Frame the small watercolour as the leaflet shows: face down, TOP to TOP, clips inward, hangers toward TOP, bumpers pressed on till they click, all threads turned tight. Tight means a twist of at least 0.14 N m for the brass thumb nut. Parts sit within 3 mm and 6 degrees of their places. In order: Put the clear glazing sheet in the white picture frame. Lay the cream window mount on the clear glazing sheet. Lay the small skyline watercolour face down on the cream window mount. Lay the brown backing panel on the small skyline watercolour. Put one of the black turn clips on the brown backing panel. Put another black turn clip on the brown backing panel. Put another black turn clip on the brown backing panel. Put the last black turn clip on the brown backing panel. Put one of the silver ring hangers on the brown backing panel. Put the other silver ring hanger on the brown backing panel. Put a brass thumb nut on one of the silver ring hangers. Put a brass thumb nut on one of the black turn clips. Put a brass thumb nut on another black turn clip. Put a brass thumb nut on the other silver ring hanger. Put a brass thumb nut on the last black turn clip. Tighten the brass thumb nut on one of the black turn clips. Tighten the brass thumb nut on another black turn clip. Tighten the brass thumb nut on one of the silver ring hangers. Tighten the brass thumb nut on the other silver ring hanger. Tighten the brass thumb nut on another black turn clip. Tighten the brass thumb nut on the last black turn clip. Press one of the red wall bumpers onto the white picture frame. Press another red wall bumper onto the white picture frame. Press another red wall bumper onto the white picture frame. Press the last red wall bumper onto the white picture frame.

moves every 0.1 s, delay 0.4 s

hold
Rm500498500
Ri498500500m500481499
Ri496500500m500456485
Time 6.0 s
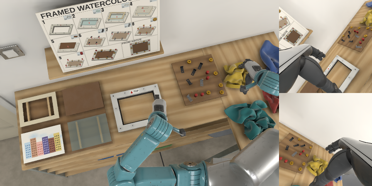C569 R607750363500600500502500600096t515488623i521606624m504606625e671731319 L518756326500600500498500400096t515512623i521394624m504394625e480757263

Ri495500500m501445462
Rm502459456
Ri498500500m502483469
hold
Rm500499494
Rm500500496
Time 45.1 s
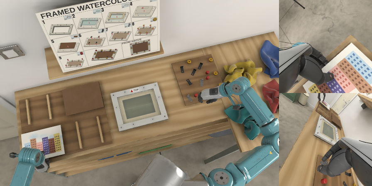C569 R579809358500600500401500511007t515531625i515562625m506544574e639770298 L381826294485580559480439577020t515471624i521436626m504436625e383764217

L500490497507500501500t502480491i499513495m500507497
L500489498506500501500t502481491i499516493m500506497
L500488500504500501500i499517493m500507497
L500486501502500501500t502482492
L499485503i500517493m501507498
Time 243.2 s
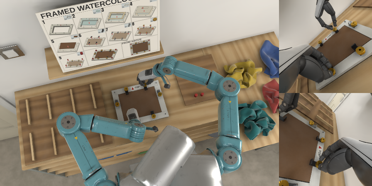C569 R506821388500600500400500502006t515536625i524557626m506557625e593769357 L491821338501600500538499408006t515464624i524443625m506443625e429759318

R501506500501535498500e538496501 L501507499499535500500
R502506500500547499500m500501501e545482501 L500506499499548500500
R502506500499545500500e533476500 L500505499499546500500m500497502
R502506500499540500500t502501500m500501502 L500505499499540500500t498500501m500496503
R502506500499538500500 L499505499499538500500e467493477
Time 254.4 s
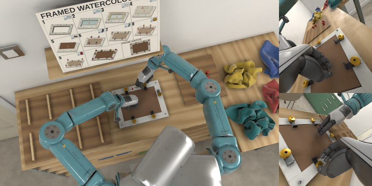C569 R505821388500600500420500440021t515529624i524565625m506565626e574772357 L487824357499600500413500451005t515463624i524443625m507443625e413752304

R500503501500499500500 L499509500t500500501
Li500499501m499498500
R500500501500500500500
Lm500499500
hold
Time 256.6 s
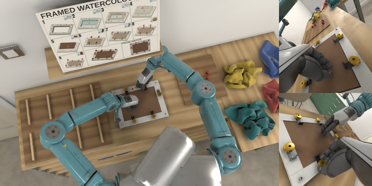C569 R505825389500600500424500435016t515530624i524562625m506562626e568773356 L487826357500600500413500451005t515464624i523443626m506443625e413753305

R500500501499524500500t503517494i499492497m499491496
R500500502500524501500t505519493i499491497m499489495
R500500501500523501500t506522492i498490497m499488495 Li500499501
R500500501500523501500t507521493 Lt498500500
R500500502500524500500t508521492i498491497m499487494e519490500
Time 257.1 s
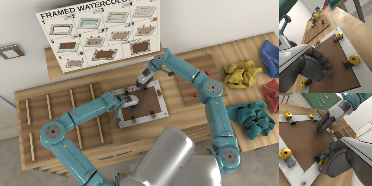C569 R505825388501600501412501453014t513532623i523561625m507561625e578774357 L487826357499600500413500451005t515463624i524443625m506443625e413753305

R500500502500524500500
R500501502500522500500
R500500502500514501500
hold
hold
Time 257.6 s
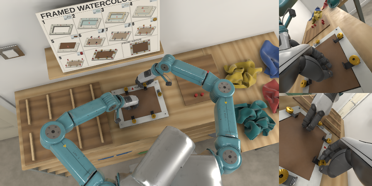C569 R505825388501600501400501494012t513533623i524559625m507562625e590772357 L487826357500600500413500451005t515464624i524443626m506443625e413753305

Rt509520493 Li501498500
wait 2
R500501502500495499500t509526489i497488495m499485493
R500501502500490499500t507521493i498491497m499488495
R499501502499492500500t502507498i499497499m500496498
Rt499499500i500501500m500501500
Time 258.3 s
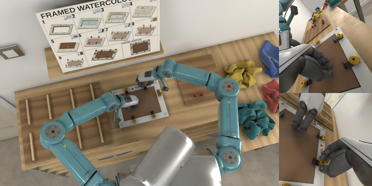C569 R505825388500600501401500515011t513534623i524559625m506561625e594769357 L487826357500600500413500451005t515463624i524443625m506443625e413753305

R500501501t499499500i500501500m500502500
R500501501t500498500i500502500m500502500
Rt500498500i500502500m500502500
Li500499501
hold
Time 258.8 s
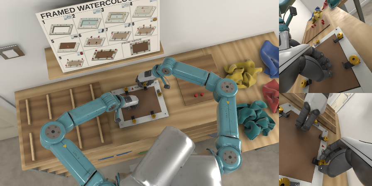C569 R505825388500600500400500505013t513533624i525560625m506562625e592771357 L487826357499600500413500451005t515463624i524443625m506443625e413753305

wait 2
R500501501500497500500
R500501501500485500500 Li500498500
R500501501500472500500
R499501502500462500500
R499501502500458500500e454501499
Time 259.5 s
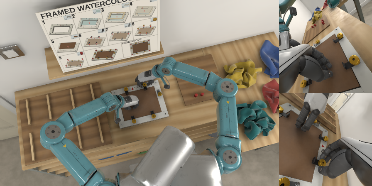C569 R505825389500600500400500505019t513530624i525563625m506565625e592771357 L487826357500600500413500451005t515464624i524443626m506443625e413753305

R499501501500464500500
R499500501500473500500 Lt499500500i500499501
R500500501500485500500 L499510500
Rt501499500i499501500
hold
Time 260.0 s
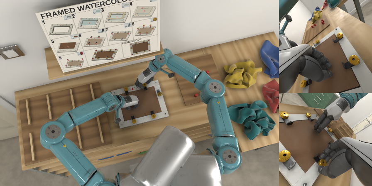C569 R505825389500600500414500449019t513530624i525563625m506565625e579774357 L487826356499600500413500451005t515463624i524443625m506443625e413753305

R500502501500500499500t502499500
Rt501499501i500501501 Lt500499500
Rm500501500
Ri500501500
Rt501500500
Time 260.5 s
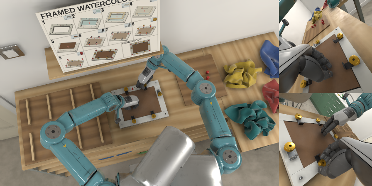C569 R505825389499600500425499434020t514529624i524564625m506565625e568773356 L488826357500600500413500451005t515464624i523444625m506443625e413753305

Rt501506500i500494500m500495500
Ri500495500 Lt500498500
R499501502500501500500t500505500i500494500m500495500
Rt500502499i499498499m500499499
R500501501500501500500t501511497i499494498m500495498 Li501498500
R500501501t502518494i498491497m500492496
R500501502500506500500 Li501498500
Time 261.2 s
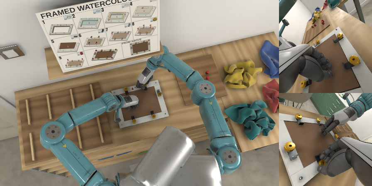C569 R505825389500600500425500434016t515531625i524562626m506563626e568773356 L488826356500600500413500451005t515464624i523443626m506443625e413753305

R499500501500515500500t502517494i498490497m500491496 Lt500499500
R500500501500521500500t502518494
R500500501500523501500t503521492i498489496m499490496
R499500502500524501500t505523491i497489496m499488495e528497502
R499500502500524500500t507524491i497488496 Li500499500
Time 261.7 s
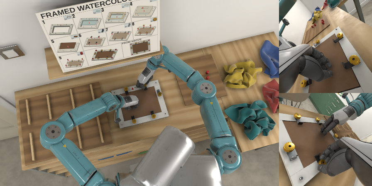C569 R505825389500600500422500437013t515533624i524560625m506562625e570773356 L487826357499600500413500451005t515463624i524442625m506443625e413753305

R499500502500524500500t509524491
R500500502500524501500
R500500502499524501500 Li499500501
R500500501499523500500t510524490e513488500
R499500502500518500500 Li499501500
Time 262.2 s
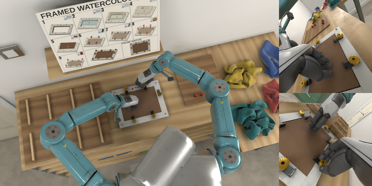C569 R505825388500600500404501473012t510534624i525559625m506562625e585773357 L487826357499600500413499451005t515463625i524442625m506443625e413753305

R499501502500510500500
hold
Rt510524491
Li501500500
R500500503500500500500 Lt501500499
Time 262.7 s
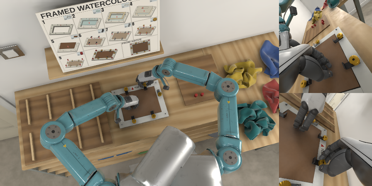C569 R505825388500600500401500513011t512534624i525559625m506561625e593769357 L488826356499600500413500451006t515464625i523443626m506443625e413753305

hold
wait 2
R499501502500491500500 Lt500498500
R499501502500483500500t508518493i497491496m500491496
R499501502500487500500t502506498i499497499m500497499 Li500499501
Rt498500500i500500499m500501500
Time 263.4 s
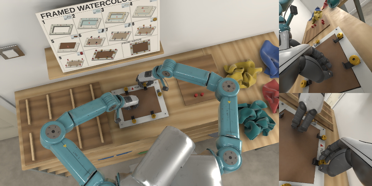C569 R505825388500600500401500515011t513534624i525558625m506561625e594768357 L488826357500600500413500451006t515465624i524444625m506443625e413753305

R500501501500499500500t498499500i500501500m500502500
R500501501t499499500i500502500m500502500 Lt500498500
Rt499499500i500502500m500503500 Lt500497500
Rt500495500i500507500m500506500 Li500498500
Rt501495500i499507500m500505500
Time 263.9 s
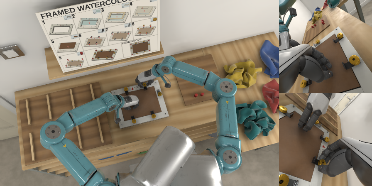C569 R505825389500600500400500499014t514532624i525560625m506562625e591771357 L488826357500600501413500451006t515464624i524444625m506443625e413753305

Ri499504500m500501500
Rt501499500 Lt500498500
Rt501500500i499499500
hold
R500500501 Li501499501
R500497501 Lt500499500
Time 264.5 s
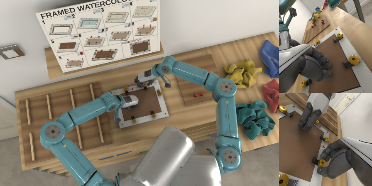C569 R505825389500600500400500499026t514526624i525568625m506568625e591771357 L487826357499600500413500451005t515463624i524443625m506443625e413753305

R500494501 L499508500
R500490501 L499497499
R500488501 L499485499i500499500
R500491500 L500484500t500501500
R500496500
L500499500i500501500
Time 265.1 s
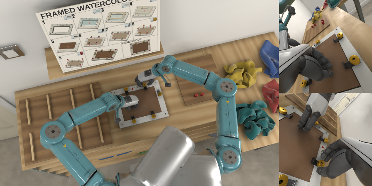C569 R505823389500600500400500499025t515527624i524567625m506567625e592770357 L487826357499600500413499451005t516463625i524443626m506443625e413753305

hold
hold
hold
R500501499
R500501498
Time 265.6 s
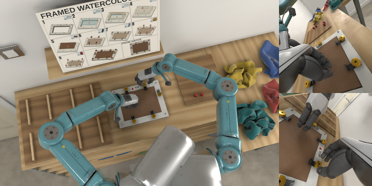C569 R505820389500600500400500499025t515527624i524567625m506567625e592769357 L487821356499600500413499451005t515463625i524443626m506443625e412752304

hold
hold
hold
R500501500500487500500t500502500i500499500m500499500
R500502501500474500500t501507499i500497499m500497499 L500501500500500499500
R499503501500466500500t500502500i500499500m500499500 L500504501
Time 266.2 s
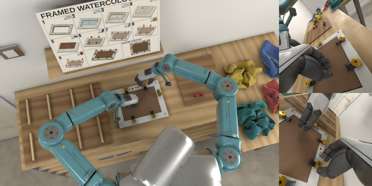C569 R505820388500600500400500499025t515527624i524567625m506567625e592769357 L487821356499600500413499451005t515463625i524443626m506443625e412751303

R499503501500465499500t500499500e459501500 L500507501e502500502
R499501500500469499500 L500507500
R500501500500477500500 L500506500
R500505500500486500500 L500508500
R500508500500493500500 L501511500
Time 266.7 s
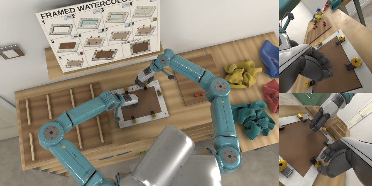C569 R505821389500600500407500462020t515530624i524565625m506565625e584772358 L487822357500600500413500451005t515463625i524443626m506443625e412752303

R500509500500496499500 L500511500
R500509500500497499500 L500510499
R499506501500498500500
R500503501
hold
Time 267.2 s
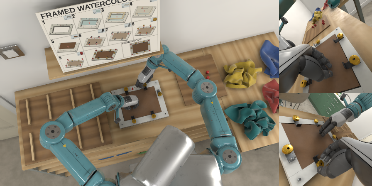C569 R505823389500600500423499436023t515528624i524566625m506565625e570772356 L487826357500600500413500451005t515464625i524443626m506443625e413753304

Li500499499
hold
hold
R500500503
Lt500499500i500500501
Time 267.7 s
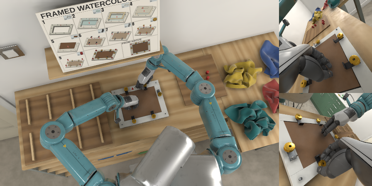C569 R505825388500600500425500434023t515528624i524566625m506565625e568773356 L487826357500600500413500451005t515464625i524444626m506443625e413753305

hold
hold
hold
R500501501t500504500i500495500m500495500
hold
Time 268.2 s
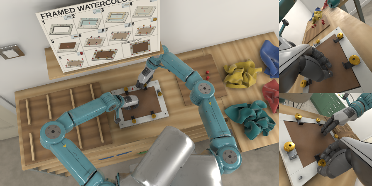C569 R505825389500600500425500434023t515528624i524566625m506565625e567773356 L487826357500600500413500451006t515464624i524442625m506443625e413753305

R500501501500501500500t500504500i500494500m500495500
Rt500504500i500499500m500501500 Lt500498499
Rt500505499i499497499m500498499
R500502501500503500500t501514496i498493497m500493497
R500501501500510500500t502521492i498488496m499488495 L499510499
R500501501500518500500t503523491i498487496
R500501501500523500500t504523491i498487496m499488495
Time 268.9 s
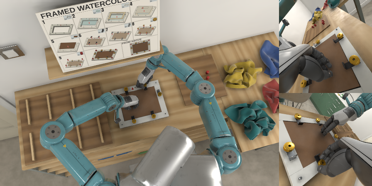C569 R505825389500600500424500434016t515531625i524562626m506562626e568773356 L487826357500600500413500451006t515464624i524443626m506443625e413753305

R499500501500524500500e531497502 Lt501497500
R499501501500524500500 Li499500500
R500501502500523500500t508522491
R500500501499523501500 Lt501497500
R500500500499524501500t509522492i497487495
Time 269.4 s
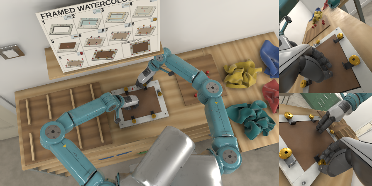C569 R505825389500600500412500453012t512534624i524560625m505561625e578774357 L488826357500600501413501451006t515465624i524443625m506443625e413753305

R500500500500524500500e517488500 Li500500499
R499500500500522500500t512522492
R499500501500514500500 Li501500500
hold
hold
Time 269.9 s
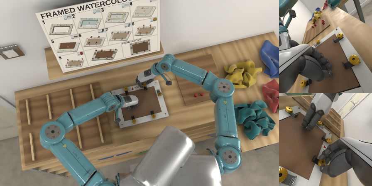C569 R505825389500600500400500494010t509535623i525560626m505558624e590772357 L487826357500600500413500451005t515463624i523443625m506443625e413753305

hold
hold
R500500502500494500500t510529487i496485494m500487494
R500500502500488500500t508523491i497489495m500490495
R499501502499490500500t502508498i499496499m500496499
Rt499499500i500501500m500501500 Lt501499499
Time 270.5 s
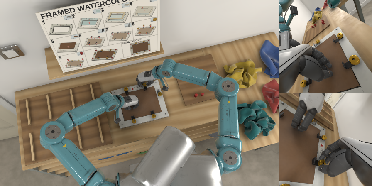C569 R505825389500600500401500514011t513533624i525559625m505559625e593768357 L487826357500600500413500451005t515463625i524443625m506443625e413753305

Rt499499500m500502500
R500501501t499499500i500502500m500502500
Rt500498500i500502500m500503500
Rt500497500i500503500m500504500 Lt501498500
Rm500502500
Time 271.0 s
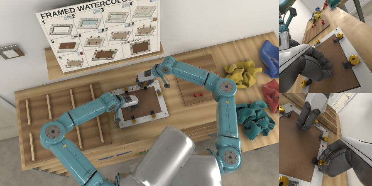C569 R505825389500600500400500502013t513532624i525560625m505560625e591770357 L487826357500600500413500451005t515463624i524443625m506443625e413753305

Ri500502500m500501500 Li500499500
Rt501500500i499501500m501501500
Rt502500500i499501500 Li500499500
Li500499501
R500500501500498500500 L500510500t501498501
R500500501500486500500
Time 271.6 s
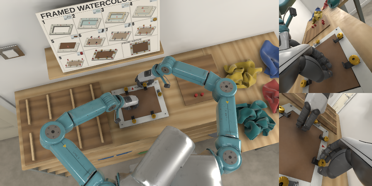C569 R505825389500600500400500503021t513528624i525565625m506565625e591770357 L487826357500600500413500451005t515463624i524443625m506443625e413753305

R500501501500472500500
R499502501500463500500
R499501501500460500500
R499501501500464500500
R500501501500473500500 Lt501499499i500501499
R500501501501485500500
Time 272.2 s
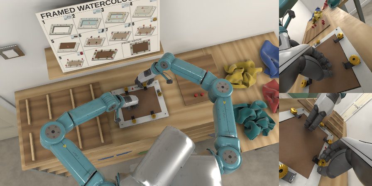C569 R505825389500600500403500476022t515528624i524565625m506565625e587772357 L487826357500600500413500451005t515463625i524442626m506443625e413753305

Lt501499499
hold
hold
Rt501503500i500497500m500498500
R501501501t501505500i500495500m500496500
